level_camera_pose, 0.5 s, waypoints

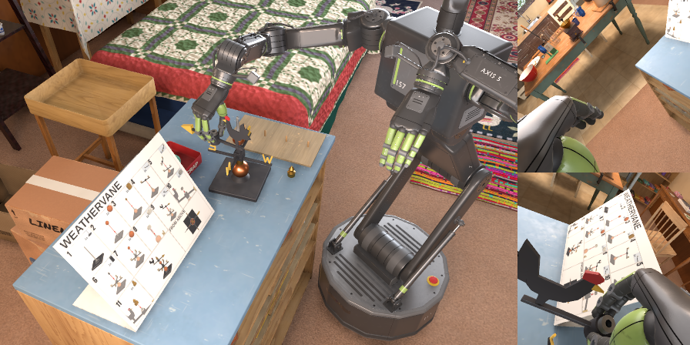R -128 807 996, 6 99 -9, -73 -1 -69, 17, tips 16 29 124, 23 59 125, 6 63 125, -10 43 56, -22 42 51. L 298 669 777, 0 100 0, 59 0 81, 96, tips 15 12 123, 21 -106 124, 4 -106 125, -13 -107 122, -28 -104 102. Base. Camera 1059, -1 69 72, 100 1 0
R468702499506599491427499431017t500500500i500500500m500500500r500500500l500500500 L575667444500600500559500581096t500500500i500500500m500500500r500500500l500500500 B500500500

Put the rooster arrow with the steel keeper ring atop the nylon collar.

R476692519508600494454498411002t501521493i499491497m500490495l501499500
